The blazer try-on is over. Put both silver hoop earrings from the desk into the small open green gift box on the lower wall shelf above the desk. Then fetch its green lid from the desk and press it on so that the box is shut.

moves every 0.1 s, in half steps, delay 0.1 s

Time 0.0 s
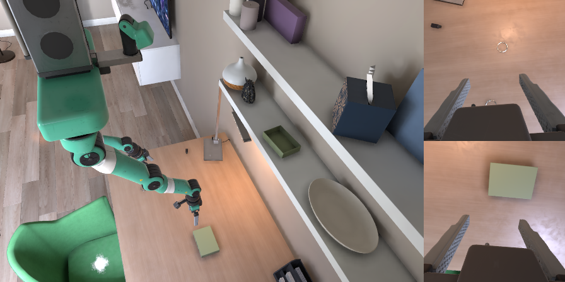C546 R487848453500600500534500406080e447743436 L429847533545588516534500406080e355756506

hold
B501502504
B505507514
B509515529
B513522543
B516529556
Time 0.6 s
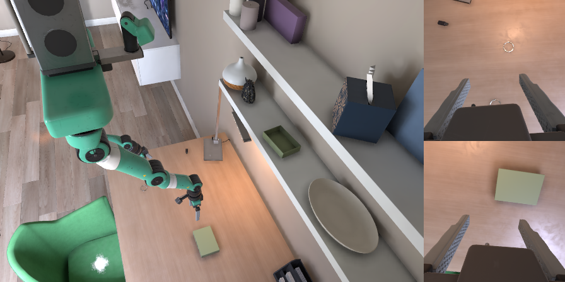C546 R488848463500600500539500408080e449743442 L426847540544588519540500408080e354756508

B519534565
B521538572
B522539576
B522540578
B522539575
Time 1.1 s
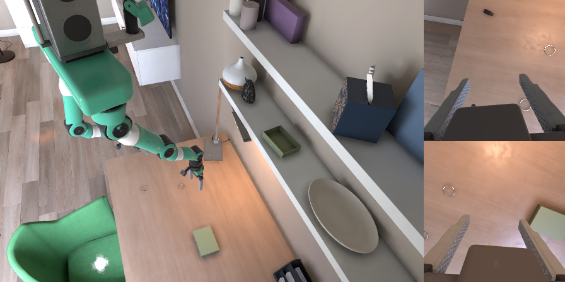C546 R488848509500600500561500421080e455743477 L408847568538588529561500421080e347756519

B520536570
B518532561
B514526551
B511519538
B507512524
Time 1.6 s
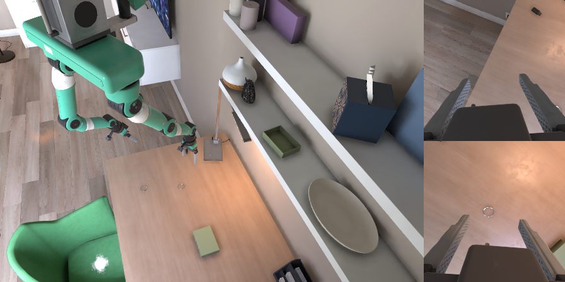C546 R478848550500600500577500436080e452743513 L387847589531588537577500436080e337756528

hold
hold
hold
hold
hold
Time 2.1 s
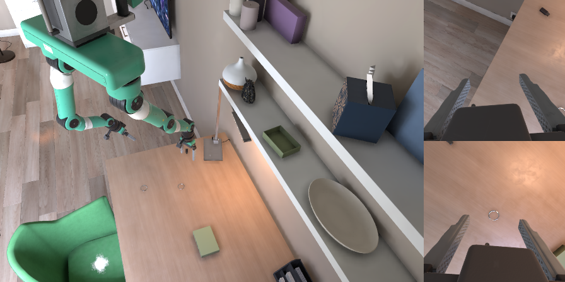C546 R476848554500600500579500438080e451743519 L384847591530588538579500439080e335756529

R500500500500500500485 L501500498500500500485
R505502506505500497500 L506500493500504500500
R509504511510500495500 L511500484500510500500
R512506516516500488500 L521500471499518502500
R513506518521500485500 L530500455498526501500
R512506516524500482500 L540502441497534503500
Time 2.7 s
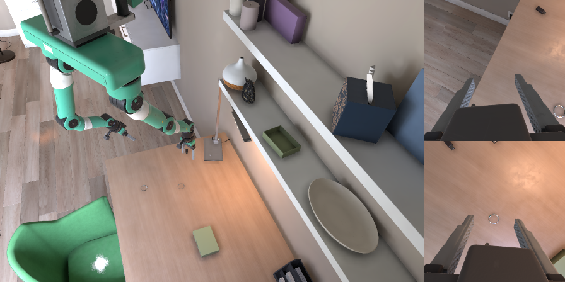C546 R477848555503600504579501438065e450745516 L385847589531588536576500435065e335756529

R513506514524500482500 L545502430497540503500
R508504507524498482500 L547500424498544501500
R506502502524498482500 L546498420498546501500
R500502494522498483500 L543498417498546501500
R495500488521500485500 L541496416498546501500
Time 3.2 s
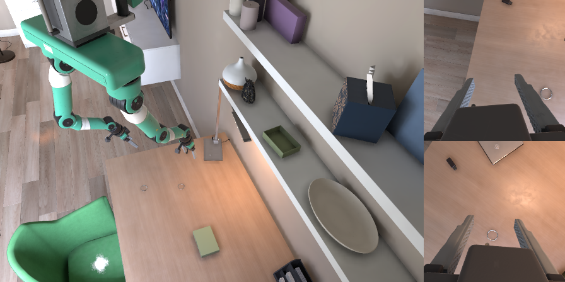C546 R479849558515597520579501439065e442752506 L394847575538589526556500417065e330755532

R490498483518500487500 L537496415498546501500
R486496475518500487500 L534494414498546501500
R481494465516498488500 L528494412499546502500
R474490455514498489500 L526492412499546502500
R464486444 L522492411499546502500
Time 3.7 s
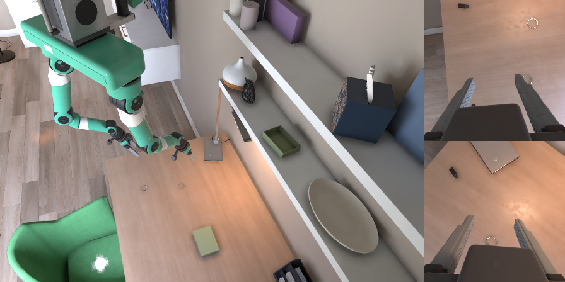C546 R477849554524591533580501440065e433757493 L401846558542590512527500404065e327755538

R458484436504500495500 L521492412498546501500
R459482434501500498500 L519492420498540501500
R460482438498500501500 L516492432498534501500
R467484449496500501500 L514494446500526500500
R476490462495500503500 L510496459500520500500
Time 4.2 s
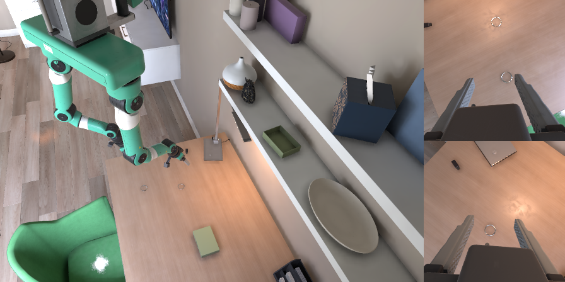C546 R469845541526589536580500440065e422758478 L406844541543590499497500400065e328756544

R486494477
R493498490
hold
L501500498
hold
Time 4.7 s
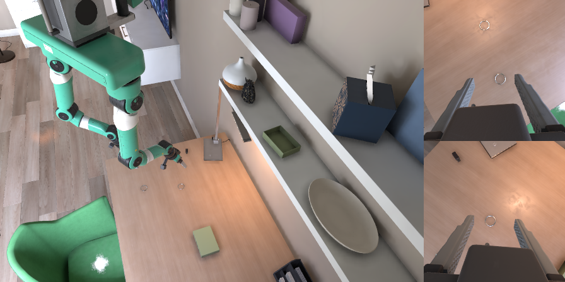C546 R466844536525591534580500440065e419757473 L407844536542590495488500401065e329756545

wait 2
R500502500 L500504500
R500510500e500512500 L500512500e501512498
R500524500e500524500 L500524500e500524500
R500540500e500540500 L500538500e498540499
R500552500e502550501 L500552500e501550498
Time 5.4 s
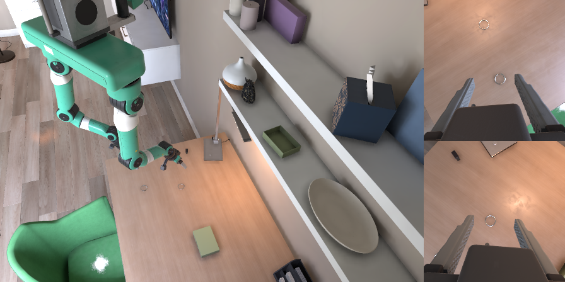C546 R466846536525591534580500440065e419759473 L407846536542590495488500401065e329757545

R500566500e503556505 L500566500e505556497
R500566500e503556505 L500568500e507558498
R500562500e503556503 L500562500e504556499
R500554500e500554500 L500554500e500554500
R500552500e500554500 L500552500e498554499
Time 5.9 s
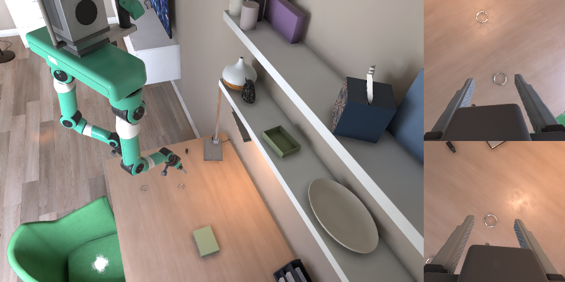C546 R466859536525591534580500440065e419769474 L407859536542590495488500401065e330768545

R500554500e500554500 L500554500e498554499
R500556500e500554500 L500556500e500554500
R500552500e500554500 L500552500e498554499
R500552500e498554499 L500552500e498554499
R500554500e500554500 L500554500e498554499
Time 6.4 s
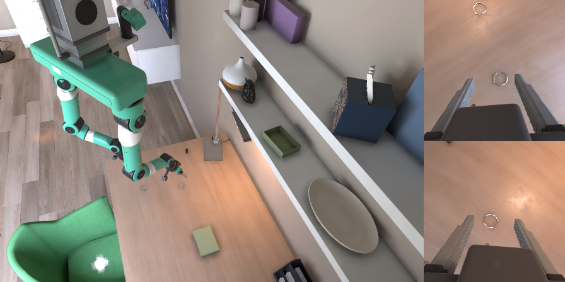C546 R466870536525591534580500440065e419781474 L407870536542590495488500401065e330779545

R500554500e500554500 L500554500e498554499
R500554500e500554500 L500554500e500554500
R500552500e500554500 L500552500e498554499
R500554500e500554500 L500554500e498554499
R500550500e499554498 L500550500e496554499
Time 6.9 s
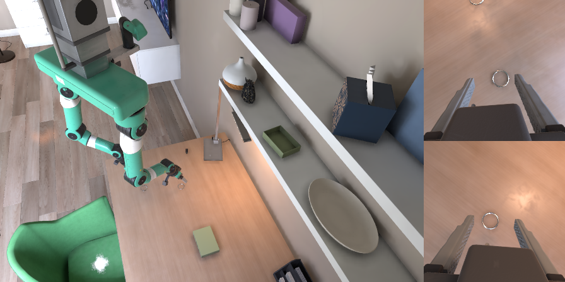C546 R466881536525591534580500440065e419792474 L407881536542590495488500401065e330790545

R500540500e495552494 L500540500e492552500
R500526500e495538494 L500526500e494538500
L500512500
hold
hold
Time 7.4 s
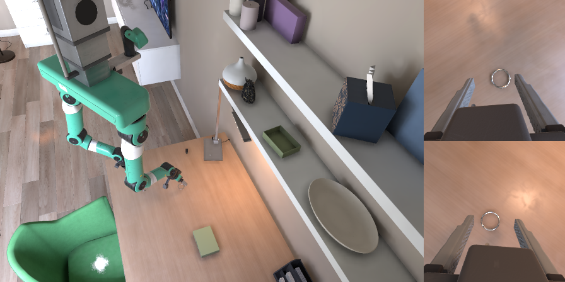C546 R466887536525591534580500440065e419801473 L407887536542590495488500401065e329800545

hold
R498516506500500500497 L505516491500500500497
R499532512 L509532484
R498550514 L512550481
R499560512500500500496 L511560484498502499496
R498558508 L505558489
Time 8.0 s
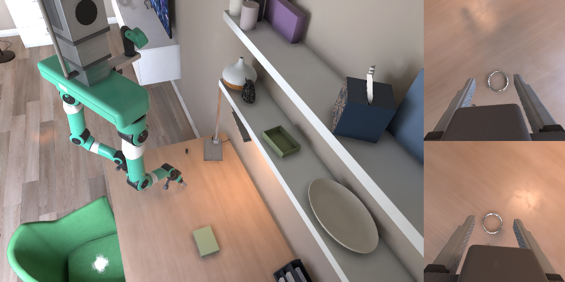C546 R466893538526591534580500440059e421801476 L408893534542590495488500401058e333800545

R497552503 L502550494
R498536501 L501536498
R498526499 L501526498
hold
hold
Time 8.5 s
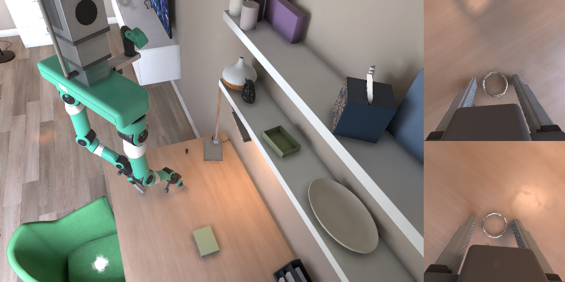C546 R465902539526590534580500440059e426802482 L409902533543590494487500401058e341801544

hold
R500502500500500500496 L500502500500500500496
hold
hold
L500502500500500500496
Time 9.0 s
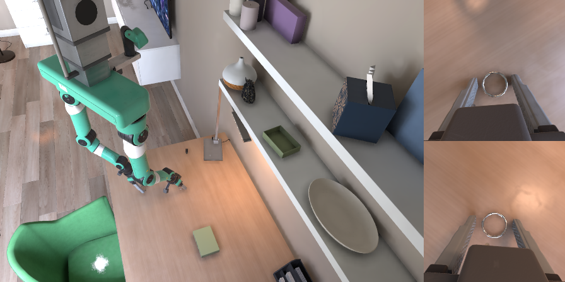C546 R465902539526590534580500440056e426802483 L409902533543590495488500401054e341801544

R500504500500500500496
L500502500499500502496
R502504501500500500496
L500502500500500500496
R502504501500500500496
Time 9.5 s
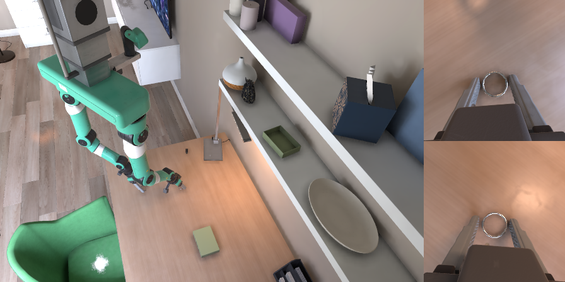C546 R465902539526590534580500440049e426802483 L409902533542591495488500401044e341801544

L501502498500500500496
R502504501500500500496
L500502500500500500496
R500504500500500500496
hold
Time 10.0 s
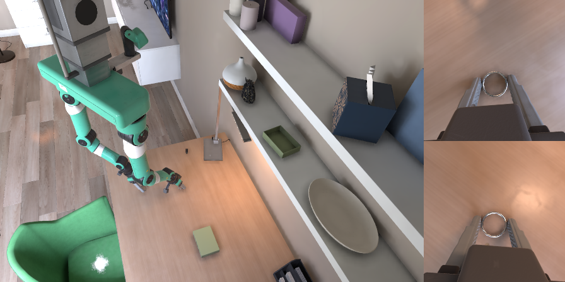C546 R466902539526590534580500440043e426802483 L409902533542590495488500401043e341801544

R500504500500500500496
hold
hold
L500504500
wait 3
L500502500
R500498500e503494503 L500498500e504494499
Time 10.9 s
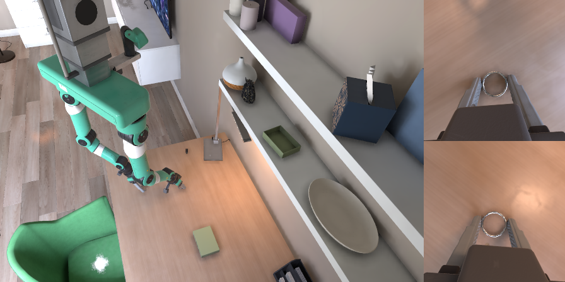C546 R466902539526590534580500440042e426802483 L409902533543590495488500401043e341801544

R500486500e503482505 L500486500e504482499
R500470500e503466503 L500470500e504466499
R500452500e500454500 L502452501e500454500
R500438500e496448493 L500438500e494446500
R500434500e495444490 L500434500e491444502
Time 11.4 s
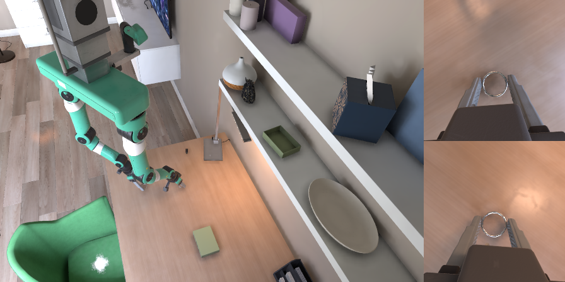C546 R466897539526590534580500440042e426798483 L409897533542590495488500401043e341797544

R500438500e495444494 L500436500e493444502
R500442500e499446498 L500442500e498444499
R500444500e500446500 L500444500e500446500
R500444500e500444500 L500446500e500446500
R500446500e500444500 L500444500e500446500
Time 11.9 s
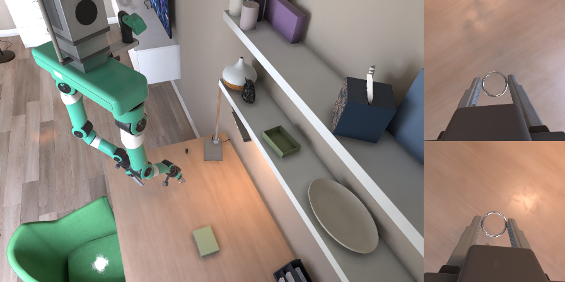C546 R466884539526590534580500440042e425786482 L409884533542590495488500401043e340786544

R500446500e500446500 L500444500e500446500
R500448500e501446502 L500448500e502446499
R500446500e500446500 L500448500e502446499
R500448500e501446502 L500450500e504446499
R500446500e500446500 L500446500e502446501
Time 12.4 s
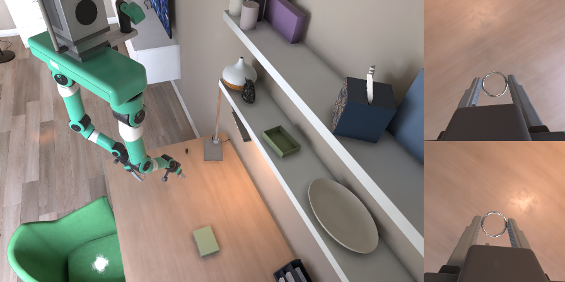C546 R466873539526590534580500440042e425775482 L409873533542590495488500401043e340775544

R500446500e502446501 L500446500e502446501
R500446500e501446502 L500446500e502446501
R500452500e505444506 L500452500e507446498
R500464500e507450512 L500464500e513452498
R500478500e507466510 L500478500e511468497
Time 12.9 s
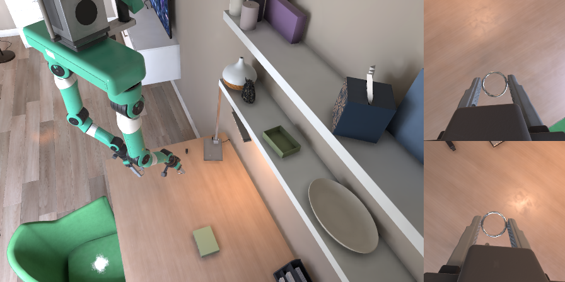C546 R466862539526590534580500440042e425764482 L409862533543590495488500401043e340763544

hold
hold
hold
hold
B499496497
B496488491
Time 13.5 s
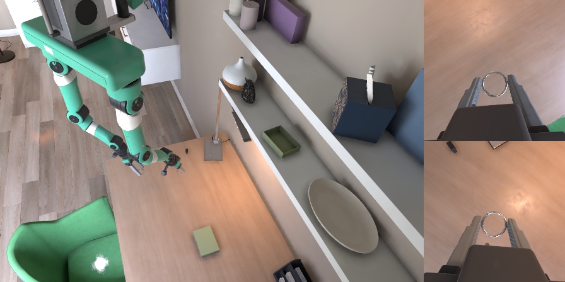C546 R466860539526590534580500440042e426759483 L409860533542590495488500401043e342759544

B492479483
B486471475
B480464468
B475457462
R501500498 B473450456
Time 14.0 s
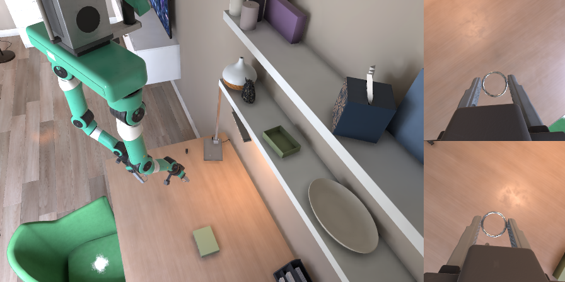C546 R474860518528590532575500434042e430759469 L417860517542590491479500402043e350759536

B472444452
B472439449
B473435447
B475433445
B476433446
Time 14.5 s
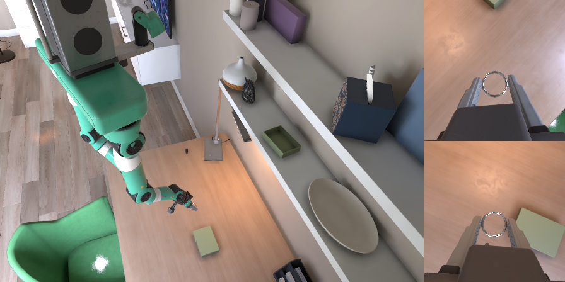C546 R488860471534590526561500421042e435759432 L431860480540590484462500407043e367759511

B477435448
B478439451
B480444454
B482450459
B485456465
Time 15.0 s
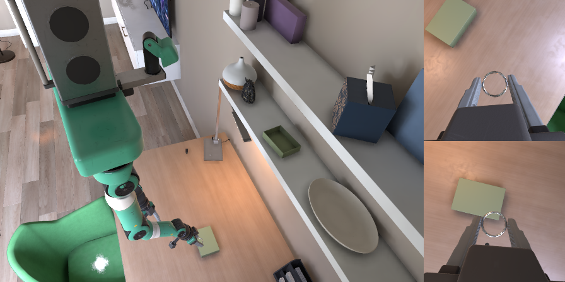C546 R496860423538590520546500411042e437759393 L442860442536590477446500416043e385759483

B488464471
B492474479
B495484487
B498493494
hold
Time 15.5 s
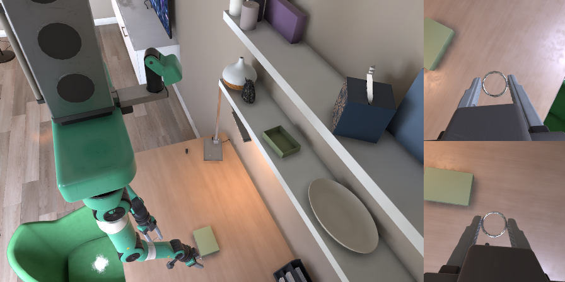C546 R497860401539590517539500408042e435759373 L445860424534590474439500420043e392759468

hold
hold
hold
R510488507504500495500 L513490500497496497500
R523474515507500492500 L527478500494492492500
R538454526513500485500 L549460504489488486500
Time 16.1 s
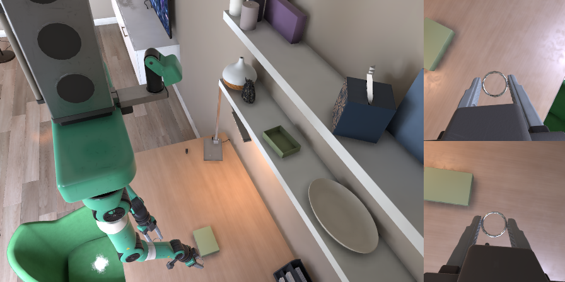C546 R497860401540590517539500408042e435759373 L445860425534590474440500420043e392759468

R551436534517500478500 L567444507487484480500
R563416541521500471500 L585426515483478474500
R571398548524502467500 L600410521482474468500
R573386549525502466500 L608400530483474466500
R571378548525500466500 L608394536483474464500
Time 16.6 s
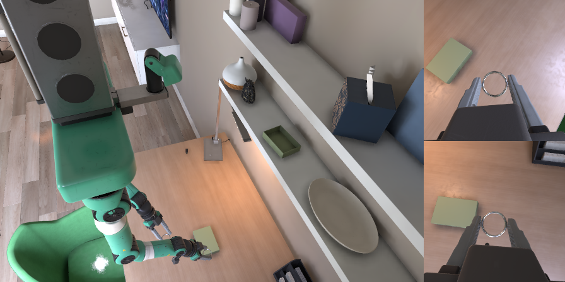C546 R507846408553581527539505408042e431759371 L459848426549582470450499414043e388759470

R568376545525500466500 L607392542485474464500
R565374542524500467500 L601390546487474465500
R563372539524500467500 L598386550489476466500
R560372536522498469500 L593384552492476464500
R557370533522498469500 L588382555492478464500
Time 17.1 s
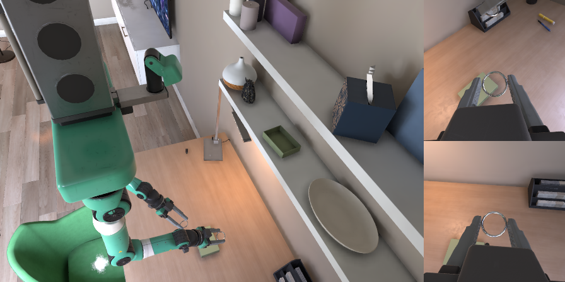C546 R521821417569561538540511409042e428759369 L480826434572564473466500406043e384758469

R554368530522498469500 L583382558494478465500
R552366530522500469500 L579378558494480465500
R548366527520500468500 L574378559496480465500
R547366526519498470500 L572376561496482465500
R545364524519498470500 L569374562497482466500
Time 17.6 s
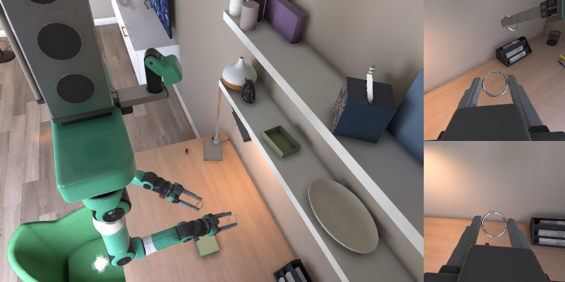C546 R533794423580538546544515412042e428759370 L497802445588543483480502402043e384759467

R543362523519498470500 L566372561497482466500
R541362523517498470500 L561370562499484468500
R539362522517498470500 L557370561499484468500
R538362519515496471500 L555368562501484469500
R538362519515496471500 L553368559501484469500
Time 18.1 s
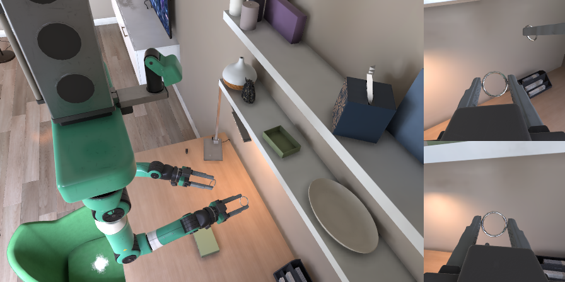C546 R542766428585515551549517414042e433759372 L510776457597522493492503400043e389759465

R536364519512496472500 L551368561501486469500
R538366519512496472500 L551368561500488471500
R538368519510496474500 L549368560502488471500
R540370520510494474500 L551370561502488473500
R541374523507494475500 L551372561503488476500
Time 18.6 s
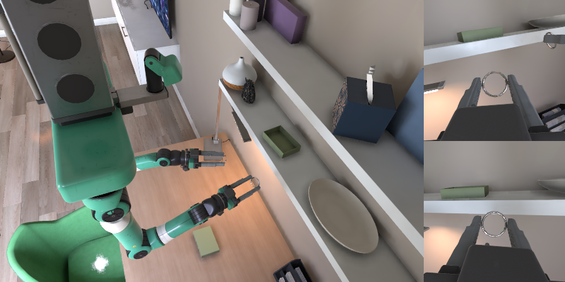C546 R549739432584494554554514417042e443759376 L521748469600501502502504400043e399759465

R547380526504492478500 L555374562502488478500
R552388528501492482500 L559378563501488482500
R561400533496492484500 L568386566501490488500
R572414538491492489500 L575398570500492494500
R585436544484490497500 L587416573499494504500
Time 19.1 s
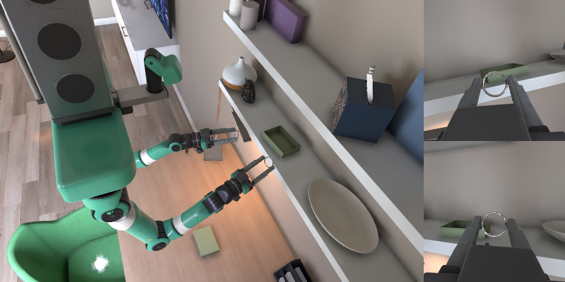C546 R559715437579480558560508421042e459754382 L533723482598486510511505401043e417757468

R596460549479488506500 L597434574496494513500
R602490551475486515500 L603462574493496523500
R600516550472486523500 L603486570491496531500
R586536542471488527500 L587510559490498535500
R566544532476490526500 L568520547490500533500
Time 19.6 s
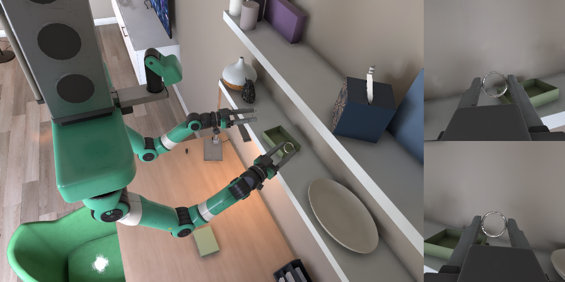C546 R579707447574491567567499426042e481740388 L553711497599495514514503401043e440744476

R544540521481492522500 L545524532492500527500
R528532512487494517500 L530520519494500519500
R515520506 L516514511
hold
hold
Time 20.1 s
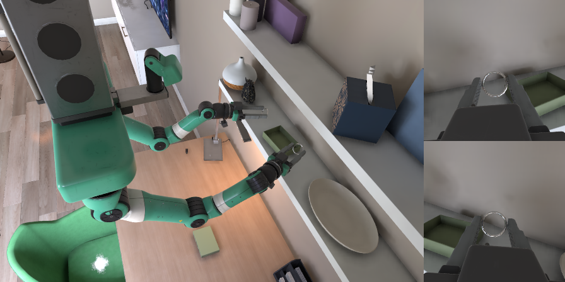C546 R588714452570510571571500430042e491729390 L563714504598513514514501401043e450734480

hold
hold
L513498485499500502500
L525498470
L541498452499500504500
L551500440498500506500
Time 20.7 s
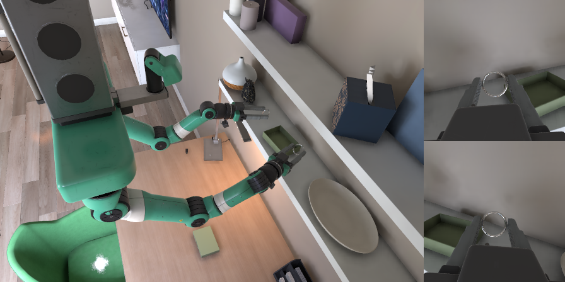C546 R588714452570511571571500430042e491729390 L564714502598514514514500401043e451733480

L563504427498498508500
L573506415497498510500
L579518408498498514500
L576532412497498516500
L561550428496498520500
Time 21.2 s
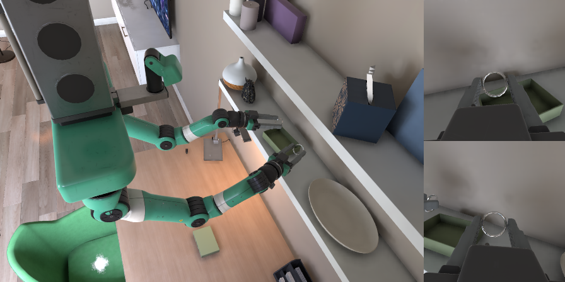C546 R588714452570511571571500430042e491729390 L577715487597520515515500401043e460723472

L540564447496498520500
L521568471497498518500
L509562484497498516500
L504546495
L501530498498500508510
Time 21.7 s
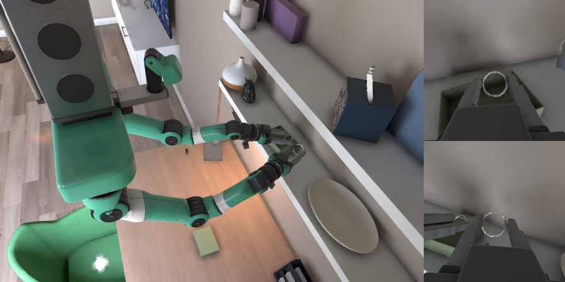C546 R588714452570511571571500430042e491729390 L586727477593532516517500401043e467710466

L500516500499500504508
hold
hold
hold
hold
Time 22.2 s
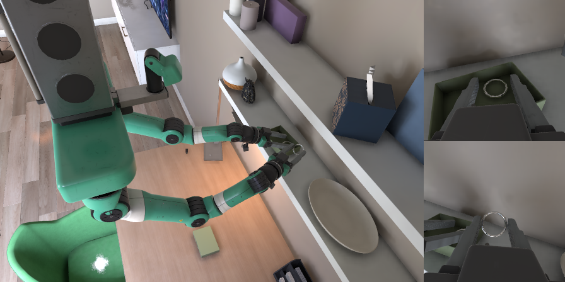C546 R588714452570511571571500430042e491729390 L586731477592535516517499401051e468708466

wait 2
L500488500501500498500
L500472500501500496500
L499452504502500494500
L497436512503500490500
R499500504 L490424533501500488500
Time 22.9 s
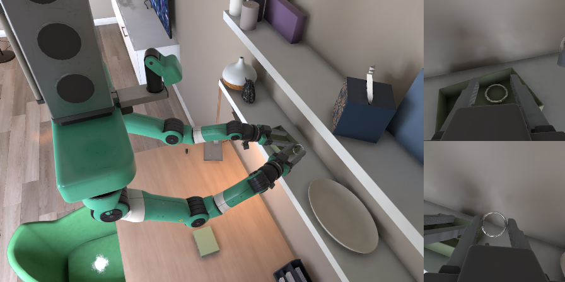C546 R588714452570511571571500430042e491729390 L586726477593533516517500401051e468709466

R498500514499500502500 L483422551501500488500
R489500551497500503500 L479432565501500490500
R479500594494500507500 L475446570503500490500
R472502623491500508500 L471458585502500492500
R470508631489500509500 L464460600502500492500
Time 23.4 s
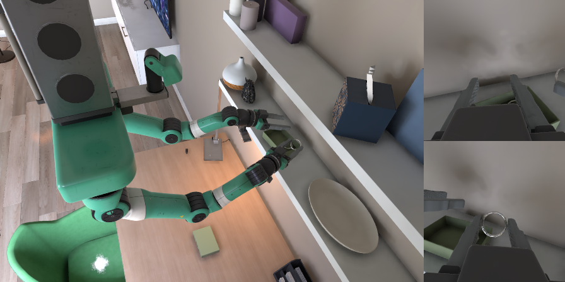C546 R587714461569514571571500430042e491727394 L582712488595526516517500401051e466713471

R473518619489500509500 L466466601500500492500
R476530603488500511500 L470474587
R480548582486500513500 L481484557
R484562562485500516500
R489568538485500514500
